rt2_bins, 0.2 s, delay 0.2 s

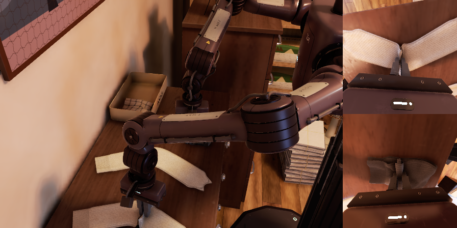R 456 59 20, 0 0 -100, -99 -17 0, 11. L 524 421 15, 1 0 -100, 98 -22 1, 5. Base. Camera 332 947 766, 17 -78 -60, -98 -21 0

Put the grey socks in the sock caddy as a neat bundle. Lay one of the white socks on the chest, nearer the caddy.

0 127 127 158 130 116 125 243 128 128 163 115 131 128 240 128 128 128
